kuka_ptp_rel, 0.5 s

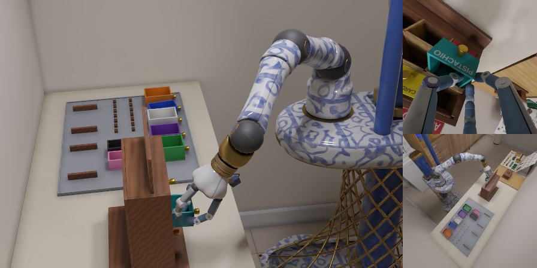R joints -49 57 12 57 -50 55 -13, 561 496 973, 59 -2 -81, -4 100 -5, 20, tips 0 -21 146, 14 8 146, -14 8 146. Torso joints 558. Base. Camera 634 1663 1871, -9 -86 -50, -99 12 -3

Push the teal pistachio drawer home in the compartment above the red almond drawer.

PTP_REL {A1 -4.05, A2 -9.21, A3 -4.19, A4 16.31, A5 -4.98, A6 -5.79, A7 12.01}
GRIP(23.9)
SET_thumb({thumb_x 0.0, thumb_y 1.2, thumb_z -0.8})
